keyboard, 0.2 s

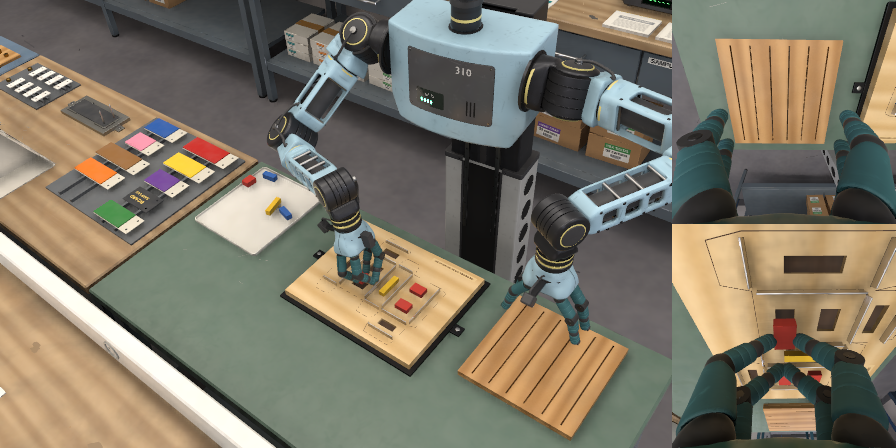R -45 1063 981, 20 97 -16, 64 -1 77, 15, tips 19 -15 130, 19 17 131, -19 4 130, -19 -5 130. L 268 972 779, 0 100 1, -76 -1 65, 112, tips 18 66 131, 19 -66 131, -19 -66 131, -19 66 131. Base. Camera 1124, -7 68 73, 99 10 0

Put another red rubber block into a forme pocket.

R> x15
